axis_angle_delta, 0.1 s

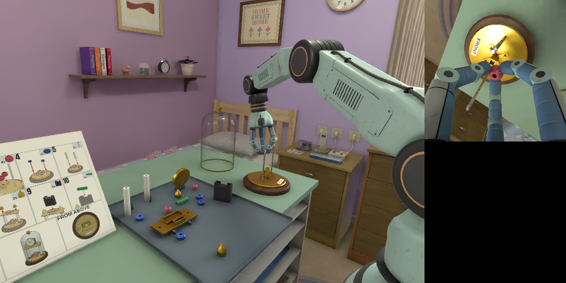R 520 -342 1000, -24 -1 -97, 96 11 -24, 16, tips 0 -15 146, 14 8 146, -14 8 146. Base. Camera 11 486 1298, 66 -70 -27, -72 -69 3

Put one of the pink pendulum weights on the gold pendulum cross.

position: 0.2 -0.2 -3.5; rotation: -0.11 -0.16 -0.98 2.5; gripper: 0.1; thumb: 0.0 0.8 -0.3; index: -1.0 -0.6 -0.5; middle: 1.0 -0.6 -0.5
